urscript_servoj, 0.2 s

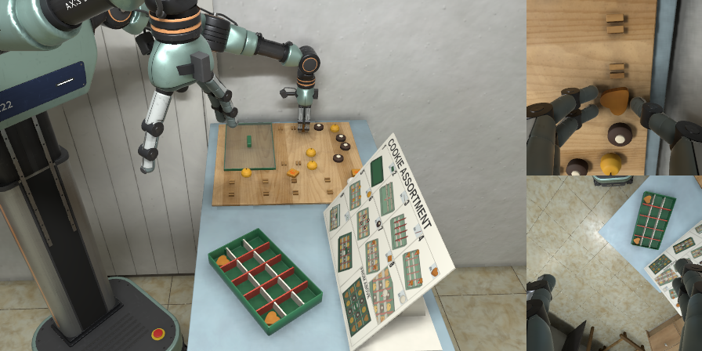R joints 110 -21 6 8 -115 -67, 623 -11 1379, 0 0 -100, 0 100 0, 126, tips 0 -75 146, 12 74 147, -12 74 147. L joints 3 62 36 70 -70 -104, 281 764 881, 0 0 -100, -59 81 0, 34, tips 0 26 145, 12 -25 147, -12 -25 146. Torso joints 831. Base. Camera 1048 -353 1741, -50 59 -63, 76 64 0
servoj([1.9147, -0.3598, 0.1113, 0.1311, -2.0019, -1.1755]) # right
rq_move(0) # right
set_thumb([0.000, -0.075, 0.146]) # right
set_index([0.012, 0.074, 0.147]) # right
set_middle([-0.012, 0.074, 0.147]) # right
servoj([0.0574, 1.0888, 0.6318, 1.2282, -1.2233, -1.8092]) # left
rq_move(186) # left
set_thumb([0.000, 0.026, 0.145]) # left
set_index([0.012, -0.025, 0.147]) # left
set_middle([-0.012, -0.025, 0.146]) # left
set_torso([0.831])
set_base([0.000, 0.000, 0.0000])

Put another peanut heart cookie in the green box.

servoj([1.9212, -0.3603, 0.1001, 0.1333, -1.9971, -1.1753]) # right
servoj([0.0899, 1.0706, 0.5975, 1.1984, -1.2159, -1.8283]) # left
set_thumb([0.000, 0.025, 0.145]) # left
set_index([0.012, -0.025, 0.146]) # left
set_base([0.000, 0.000, 0.0003])
